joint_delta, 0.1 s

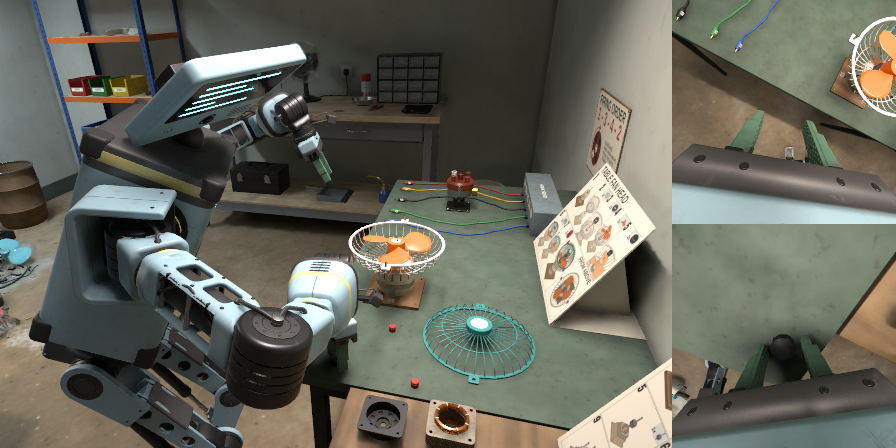R joints 109 54 -99 127 -104 80 59, 392 -221 815, 0 0 -100, 27 -96 0, 46. L joints 114 70 -61 135 -94 95 55, 432 285 1042, 42 -6 -91, -15 -99 0, 55. Torso joints 391. Base. Camera 328 -951 1467, 9 90 -43, 99 -12 -4

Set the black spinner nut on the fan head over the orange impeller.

R500500500500501500499500
